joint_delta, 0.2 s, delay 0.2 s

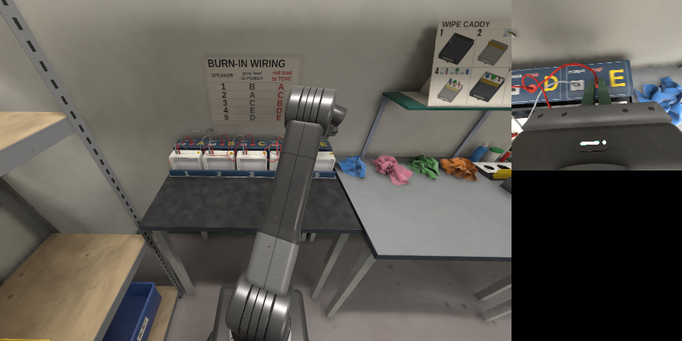R joints 19 50 49 18 45 -29, 791 -260 159, 62 2 -78, 3 -100 0, 6. Torso joints 368. Base. Head 3 38. Camera -81 3 623, 79 4 -62, 5 -100 0

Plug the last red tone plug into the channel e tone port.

R501504505507490493494 B500500500
